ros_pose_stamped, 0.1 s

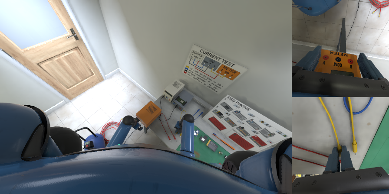R 316 -243 21, -19 9 -98, -41 -91 0, 10. L 329 109 64, 20 -16 -97, 62 78 0, 94. Base. Camera 98 8 906, 52 6 -85, 12 -99 0
right_pose: {position: {x: 0.3162, y: -0.2429, z: 0.0214}, orientation: {x: -0.972, y: 0.207, z: 0.105, w: 0.024}}
right_gripper: {position: 0.0105}
left_pose: {position: {x: 0.3293, y: 0.1086, z: 0.0644}, orientation: {x: 0.326, y: 0.936, z: -0.044, w: 0.123}}
left_gripper: {position: 0.0940}
base: {forward: 0.0000, left: 0.0000, turn_left: 0.000}

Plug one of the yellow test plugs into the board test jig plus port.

right_pose: {position: {x: 0.3193, y: -0.2426, z: 0.0482}, orientation: {x: -0.971, y: 0.211, z: 0.105, w: 0.025}}
right_gripper: {position: 0.0004}
left_pose: {position: {x: 0.3294, y: 0.1087, z: 0.0644}, orientation: {x: 0.326, y: 0.936, z: -0.045, w: 0.123}}
